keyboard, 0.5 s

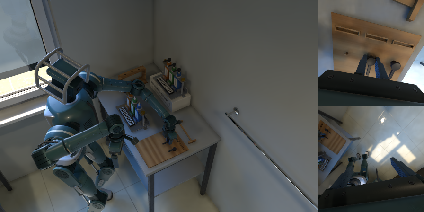R -167 1123 781, 0 100 0, -11 0 -99, 110. L 84 1615 1230, 0 100 1, 48 1 -88, 24. Base. Camera 1640, 1 72 69, 100 -1 0

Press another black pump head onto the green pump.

L> a22 r62 w24 x10
